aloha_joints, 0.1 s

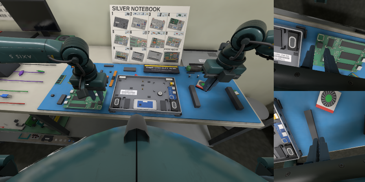R joints 96 67 -95 117 -88 89 54, 397 -288 96, 1 0 -100, -6 -100 0, 4. L joints 101 46 -106 122 -88 79 -109, 370 162 65, 0 0 -100, 7 100 0, 23. Torso joints 369. Base. Head 0 52. Camera 105 0 440, 62 0 -78, 0 -100 0
[1.756, 0.810, -1.855, 2.138, -1.539, 1.381, -1.906, 0.21, 1.681, 1.170, -1.666, 2.049, -1.531, 1.551, 0.936, 0.03, 0.369, 0.000, 0.000, 0.000, -0.002, 0.899]

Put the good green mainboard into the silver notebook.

[1.755, 0.810, -1.855, 2.137, -1.539, 1.381, -1.906, 0.21, 1.678, 1.266, -1.653, 1.988, -1.537, 1.574, 0.781, 0.06, 0.369, 0.000, 0.000, 0.000, -0.002, 0.898]
